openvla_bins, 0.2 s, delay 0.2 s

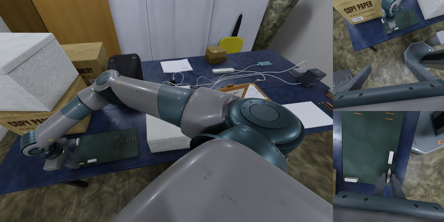R -468 275 639, 0 62 78, 20 77 -61, 21. L -518 317 178, 0 36 93, 100 1 -1, 128. Base. Head -45 52. Camera 1452, 0 -62 -78

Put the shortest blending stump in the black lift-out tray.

128 128 128 128 128 128 42 128 128 128 128 128 128 255 128 128 128 128 128
